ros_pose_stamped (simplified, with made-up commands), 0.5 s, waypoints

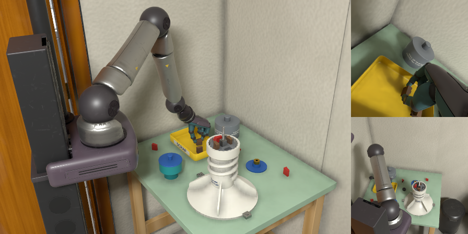R 471 306 674, 0 -1 -100, 98 21 -1, 10, tips 15 28 124, 15 62 125, 7 45 62, -10 43 56, -22 42 51. Base. Camera -4 -1044 1577, 24 84 -48, 96 -29 -4
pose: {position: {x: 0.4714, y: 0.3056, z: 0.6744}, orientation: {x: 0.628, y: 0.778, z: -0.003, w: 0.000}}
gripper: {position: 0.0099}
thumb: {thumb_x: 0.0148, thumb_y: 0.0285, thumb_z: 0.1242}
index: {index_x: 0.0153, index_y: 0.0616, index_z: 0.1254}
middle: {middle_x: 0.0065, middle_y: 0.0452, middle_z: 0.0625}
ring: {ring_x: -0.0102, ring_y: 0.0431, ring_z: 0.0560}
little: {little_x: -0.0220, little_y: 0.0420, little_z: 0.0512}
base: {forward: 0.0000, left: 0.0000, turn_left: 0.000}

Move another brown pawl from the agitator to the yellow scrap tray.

pose: {position: {x: 0.4718, y: 0.3059, z: 0.6702}, orientation: {x: 0.628, y: 0.778, z: -0.002, w: 0.000}}
gripper: {position: 0.0000}
thumb: {thumb_x: 0.0148, thumb_y: 0.0274, thumb_z: 0.1242}
index: {index_x: 0.0153, index_y: 0.0625, index_z: 0.1254}
middle: {middle_x: 0.0065, middle_y: 0.0452, middle_z: 0.0624}
ring: {ring_x: -0.0103, ring_y: 0.0434, ring_z: 0.0557}
little: {little_x: -0.0216, little_y: 0.0421, little_z: 0.0513}
base: {forward: -0.0001, left: 0.0001, turn_left: 0.000}
